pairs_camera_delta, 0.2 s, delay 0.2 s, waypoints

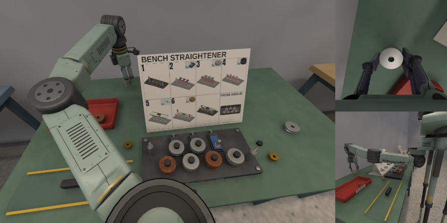R -207 -166 712, 0 66 75, 53 64 -55, 53. Base. Head -7 49. Camera 496, 0 -66 -75

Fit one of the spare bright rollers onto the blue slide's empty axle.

position x=-30 y=+62 z=-81 rotation rx=-0.5 ry=-5.9 rz=-6.9 grip=-11 | base forward=+0 left=+0 turn_left=+0.0
